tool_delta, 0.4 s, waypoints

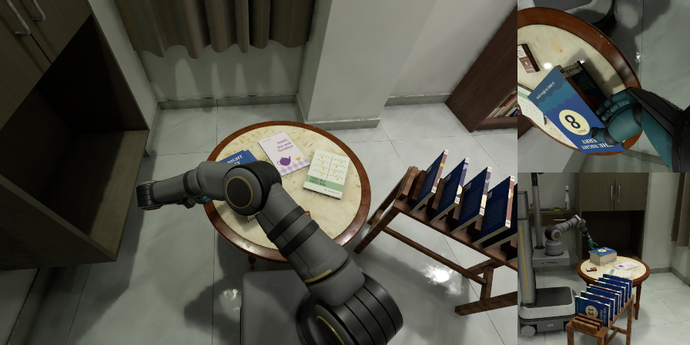R -127 650 433, 75 7 65, -5 100 -4, 23, tips 12 21 104, 20 56 105, 5 56 105. Base. Camera 1234, 0 80 60, 100 0 0

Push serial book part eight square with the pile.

R500499508500500500499t500500500i500500500m500500500 B500500500
